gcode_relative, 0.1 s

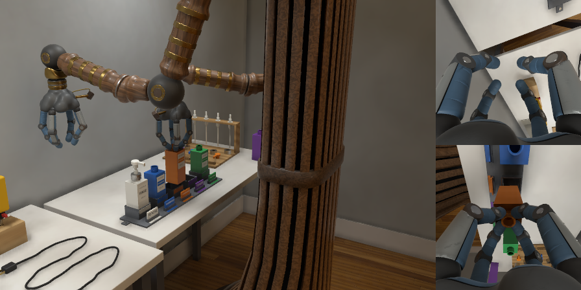R 385 39 214, 0 -1 -100, 72 -70 1, 20, tips 0 -20 179, 20 0 179, 0 20 179, -19 0 179. L 615 364 280, 0 0 -100, -91 -43 0, 50, tips 0 35 178, 34 0 179, 0 -35 179, -35 0 179. Base. Camera -549 1271 698, 49 -82 -30, -86 -52 0

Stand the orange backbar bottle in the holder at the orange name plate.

T1 G91 G1 X3.1 Y4.6 Z-1.5 A0.1 B-0.1 C-0.2 S5.2
T2 G91 G1 X0.0 Y0.0 Z0.0 A0.0 B0.0 C0.0 S50.7
